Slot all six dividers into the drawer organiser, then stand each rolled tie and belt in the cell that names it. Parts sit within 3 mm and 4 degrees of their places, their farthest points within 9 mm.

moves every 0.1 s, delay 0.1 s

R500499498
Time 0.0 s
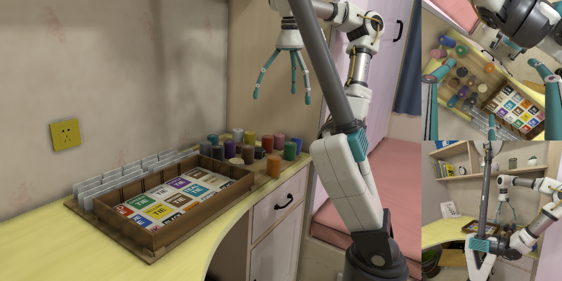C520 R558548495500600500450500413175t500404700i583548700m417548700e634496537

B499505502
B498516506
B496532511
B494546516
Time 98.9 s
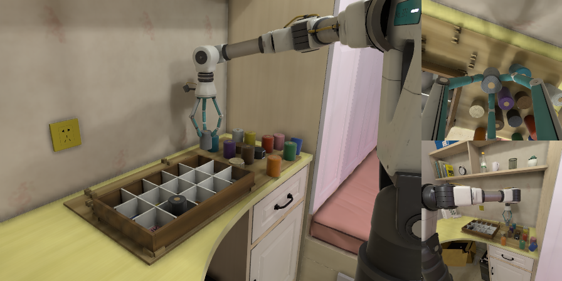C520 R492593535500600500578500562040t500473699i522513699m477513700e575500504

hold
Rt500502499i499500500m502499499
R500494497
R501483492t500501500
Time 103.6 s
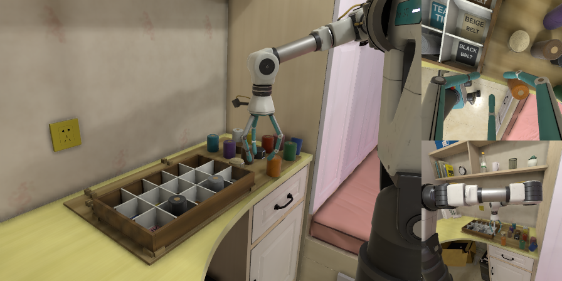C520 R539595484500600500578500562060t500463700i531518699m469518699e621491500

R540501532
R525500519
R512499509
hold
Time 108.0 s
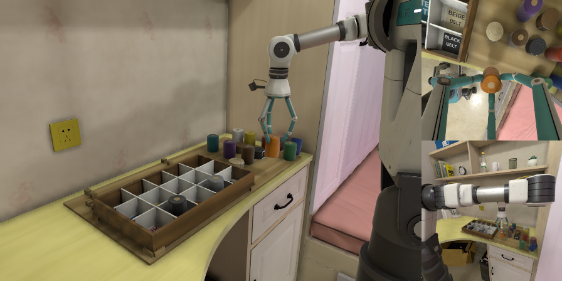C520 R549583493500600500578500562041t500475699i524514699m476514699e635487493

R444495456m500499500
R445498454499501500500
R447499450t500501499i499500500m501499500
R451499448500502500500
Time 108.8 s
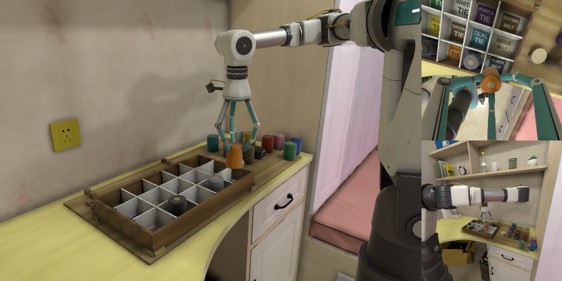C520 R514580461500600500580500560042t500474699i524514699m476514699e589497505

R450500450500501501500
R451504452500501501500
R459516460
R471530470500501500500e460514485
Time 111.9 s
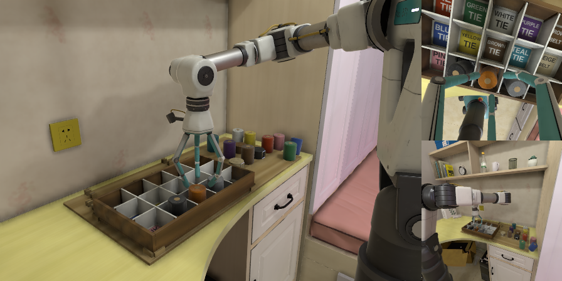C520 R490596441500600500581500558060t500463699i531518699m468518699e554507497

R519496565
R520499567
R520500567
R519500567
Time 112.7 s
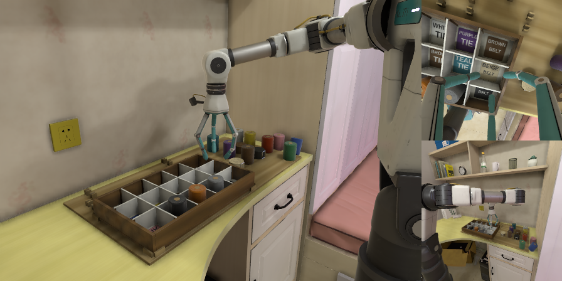C520 R502595486500600500581500558060t500463699i531518699m468518699e585501505

R519500567
R519500567
R520500567
R520500567
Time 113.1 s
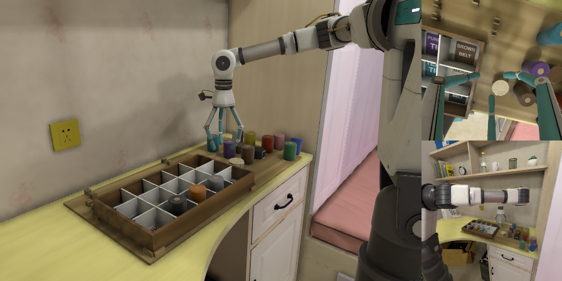C520 R509596510500600499581500558060t500463699i531518699m468518699e594499505

R520500566
R517500558
R514499548
R509499529
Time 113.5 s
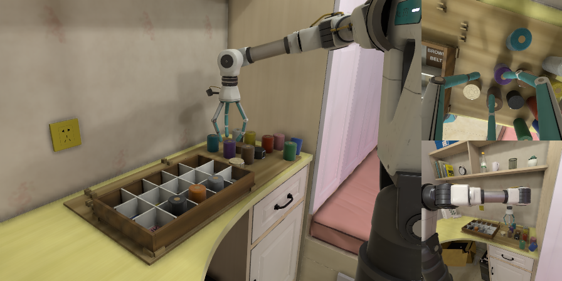C520 R515596532500600499581500558060t500463699i531518699m468518699e597498505

R505499513
hold
hold
hold
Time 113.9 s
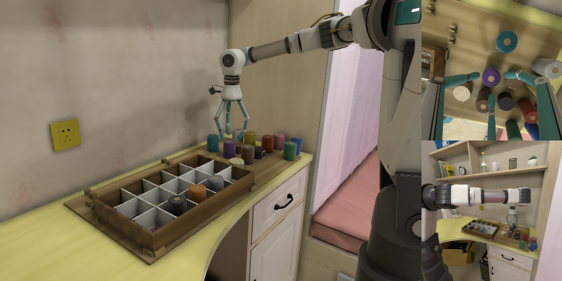C520 R516596538500600500581500558060t500463699i531518699m468518699e597499505

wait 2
R500506498
R500514498
R499521498
R499522499
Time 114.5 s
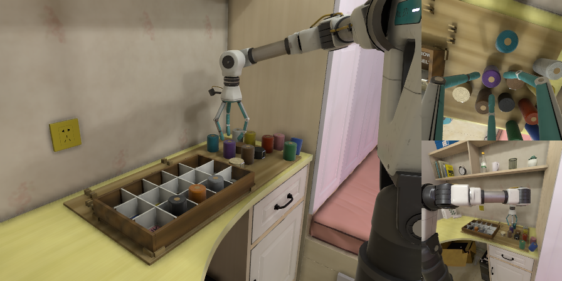C520 R516598537500600500581500558060t500463699i531518699m468518699e596499504

R500515499
R501507499
hold
Rt500502500i498499500m502499500
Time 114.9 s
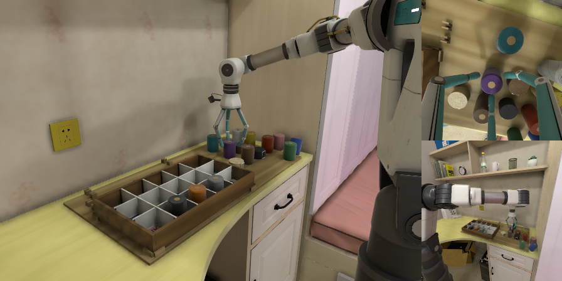C520 R516605538500600500581500558060t500463699i531518699m468518699e594501504

Rt500505500i496498500m504498500
Rm504498500
Rt500505500i496498500m504498500
Rt500501500i498499500m502499500
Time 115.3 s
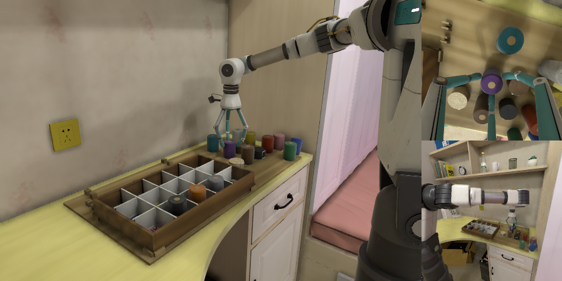C520 R516605538500600500581500558052t500468699i528516699m472516699e594501504

Rt500504499i495497499m506497499
Rt500501500i499500500m501499500
Rt500504499i495497499m505497499
R501496498t500504499
R501487498
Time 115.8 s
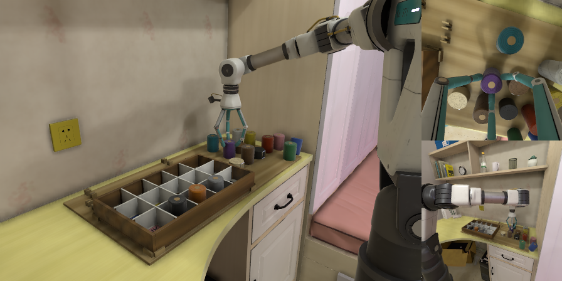C520 R516605537500600500581500558043t500472699i524514699m476514699e594501504

R500476499t500503500i497498499m503498499
R500468499t500501501i498499500m502499500
R501467499i499500500m501499500
R501476498
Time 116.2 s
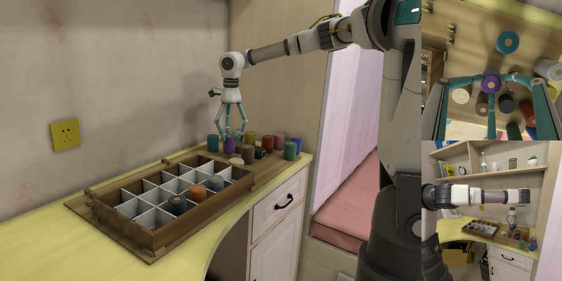C520 R516597538500600500581500558039t500474699i522513699m478513699e596499505

hold
Rm501500500
R501498499
R501498499i500500501
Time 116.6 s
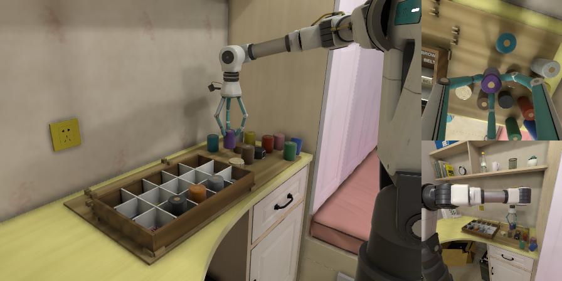C520 R516593537500600500581500558040t500474699i522513699m477513699e597498505

Rm500500501
R499491496
R495479491m501500500
R486473479m501499499
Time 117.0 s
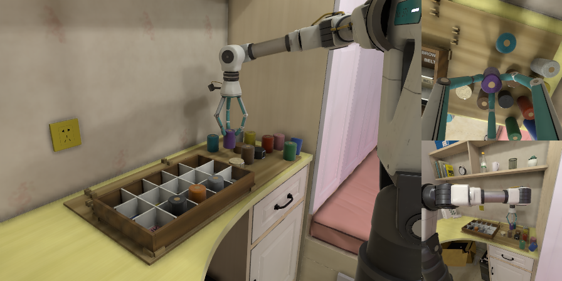C520 R516592537500600500581500558041t500474699i523514700m477514700e597498505

R474475463
R464484450
R459492443
R457496440
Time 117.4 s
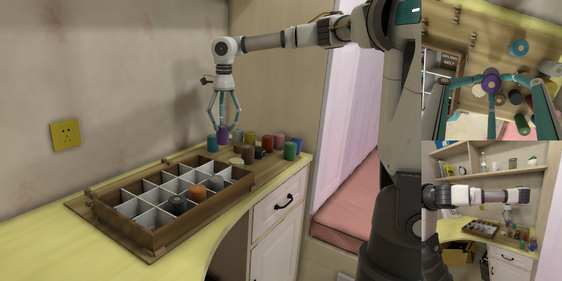C520 R507585525500600500581500558040t500474699i523514700m477513699e594498505

R457498440e463507499
R457498440
R458498440
R458498440
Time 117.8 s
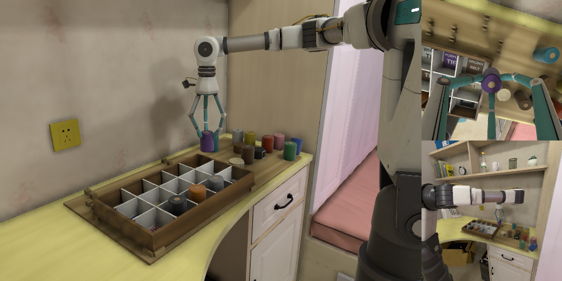C520 R492585505500600500581500558040t500474699i523514700m477513699e582500504

R458498440
R459502443
R461509446
R470521457
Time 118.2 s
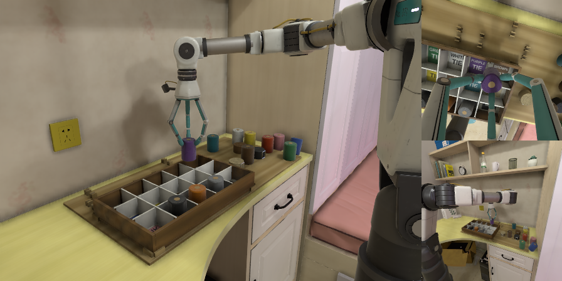C520 R477585486500600500581500558040t500474699i523514700m477513699e567503502

R482534473
R493539488
R499535496e494511496
R500525498
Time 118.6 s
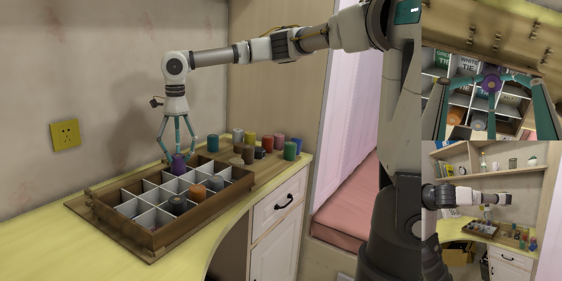C520 R471597477500600500581499558040t500474699i523514700m477513699e556509498

R501515498
R501507499t500499500
Rt500497500i502501499m497502500
Rt500493500i505503499m494503500
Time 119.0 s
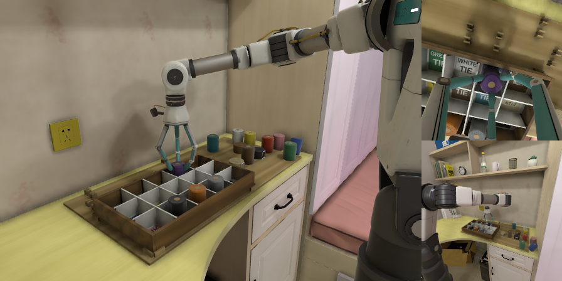C520 R471602477500600500581500558041t500473699i523514700m477513699e556510497

Rt500493500i506503500m494504500
hold
hold
hold
hold
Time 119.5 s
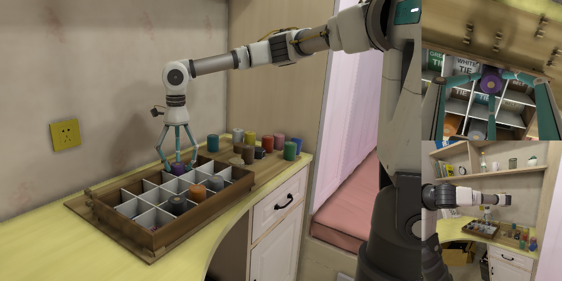C520 R471602477500600500581500558055t500466699i529517700m470517699e556511497

R502486499
R506475502t500498500i503502500m498501500
R519472513
R535479524
R548489534
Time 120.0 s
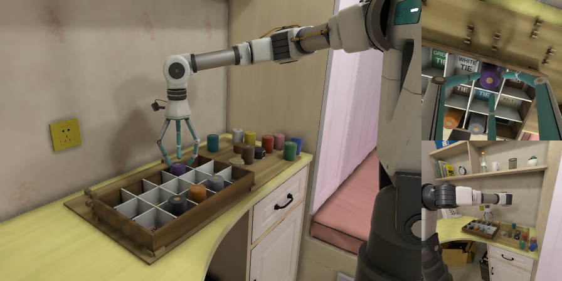C520 R473597478500600500581500558059t500464699i531518699m469518699e559508499

R554496539
R556500540
R556501540
R556500540
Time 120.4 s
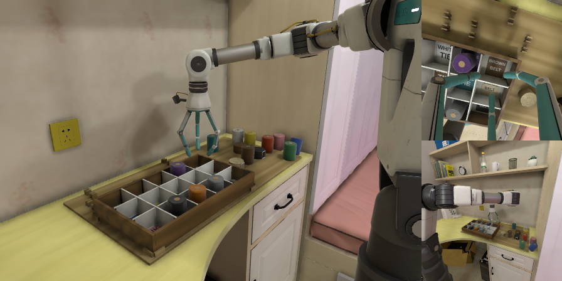C520 R490594491500600500581500558060t500464699i532518699m469518699e577504504

R557501541
R556500541
R557501540
R556500540
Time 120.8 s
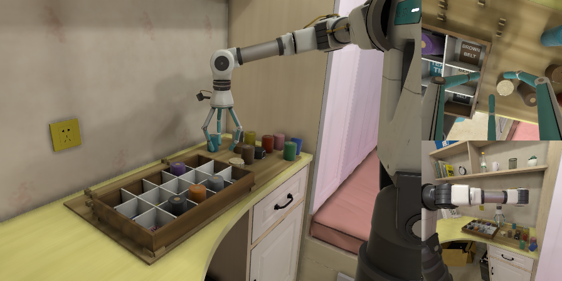C520 R509595505500600500581500558060t500464699i532518699m469518699e595499505

R555501539
R549500535
R540500528
R525499517
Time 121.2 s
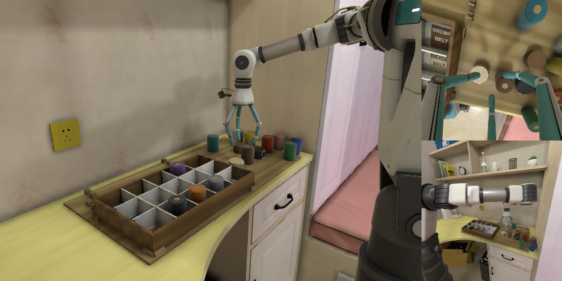C520 R527596519500600500581500558060t500464699i532518699m469518699e610493503

R513499508
hold
hold
hold
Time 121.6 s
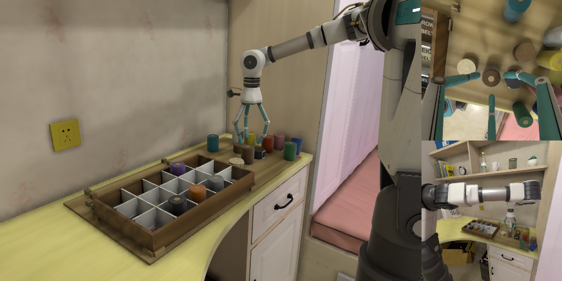C520 R534596524500600500581500558060t500464699i532518699m469518699e614491502

R500507498
R499515498
R499522498
R499522498
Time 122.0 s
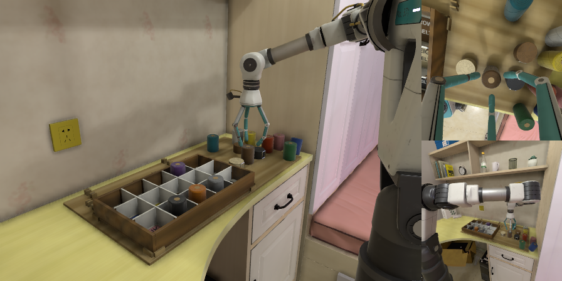C520 R533599524500600500581500558060t500464699i532518699m469518699e614491502

R500515498
hold
hold
R501499498t500502500i498499500m502499500
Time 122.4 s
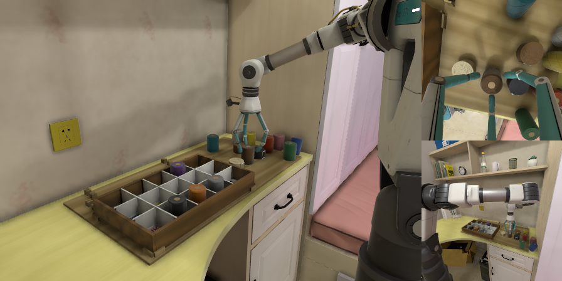C520 R533605524500600500581500558060t500464699i532518699m469518699e611493502

Rt500505500i496497500m504498500
hold
Rt500505500i496497500m504498500
Rt500502500
Rt500504499i494497499m505497499
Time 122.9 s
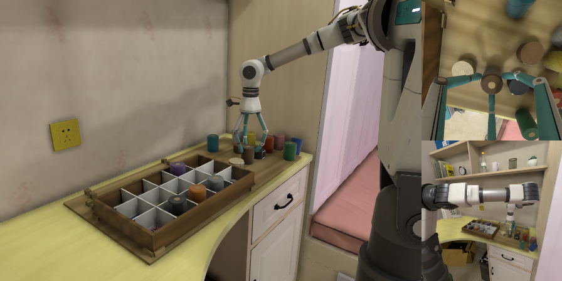C520 R533605523500600500581500558050t500469699i528516700m473516699e611493502

Rt500501500i499500500m500499500
Rt500504499i495497499m505497499
R501496499
R501487499t500504499i495497499
R500476499t500502500
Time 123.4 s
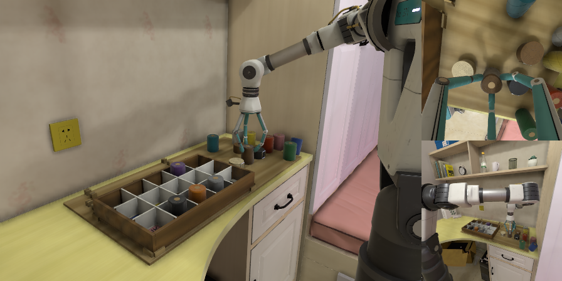C520 R533605524500600500581500558041t500473698i523513699m477513699e612493502

R500468498i498500500m501499500
R500467498i499500500
R500476498
R501487499t500500501m501500500
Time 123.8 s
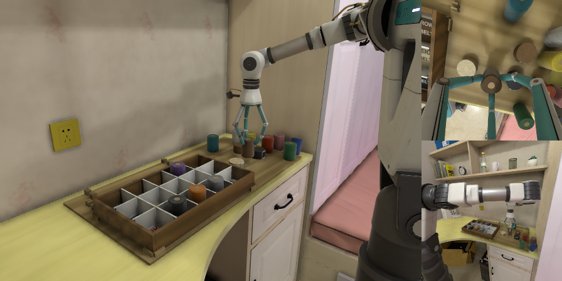C520 R533596523500600500581500558040t500474699i522513699m477513699e614491502

Ri500500501
Ri500500501
Rt500501500i499500500
hold
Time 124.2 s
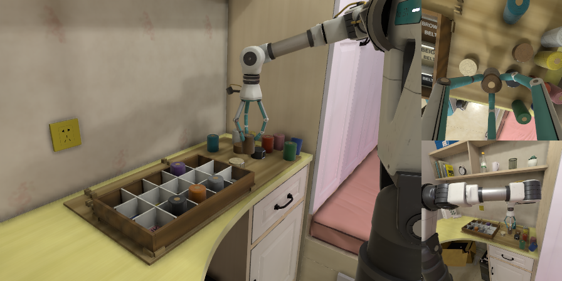C520 R533593524500600500581500558041t500473700i523513700m477514699e615490501

R498491496
R495480492
R486473481
R475476466500499500500
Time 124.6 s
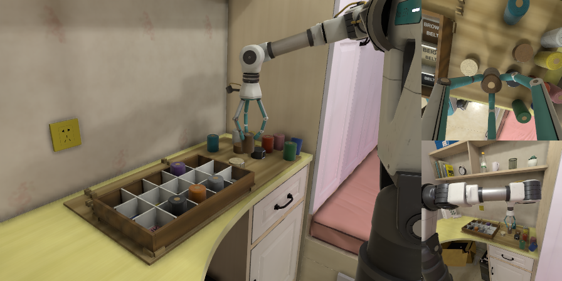C520 R532591523500600500581500558041t500474700i523513700m477514699e615490501

R465484454
R459492447500498500500
R457496445
R457497444500498500500
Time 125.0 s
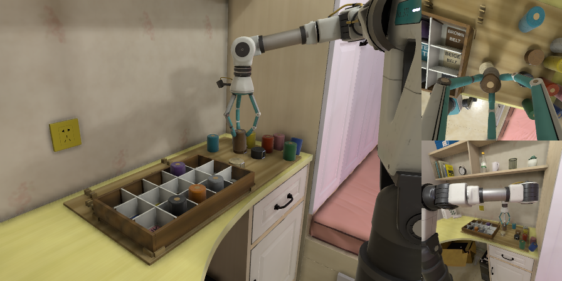C520 R522585510500600500581500559041t500474700i523513700m477514699e609493503

R457498444e454516505
R456498444500498500500e451514503
R457498445500498500500e450512501
R457498444500498500500
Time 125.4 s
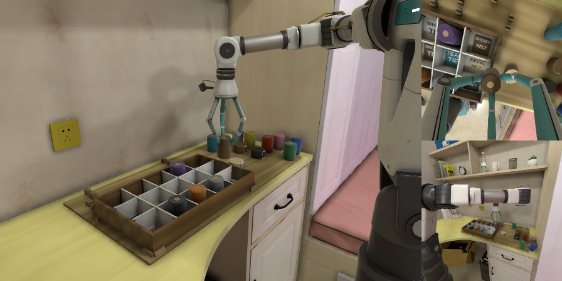C520 R507585492500600500579500561041t500474700i523513700m477514699e594498505

R458499445500498500500
R457499444500498500500
R457499445
R457498444500498501500
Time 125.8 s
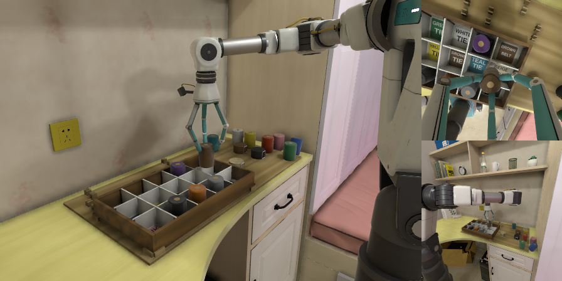C520 R492585473500600500578500563041t500474700i523513700m477514699e575503503

R459502447500498501500
R463510451500498501500
R472522462
R484534477e478514488
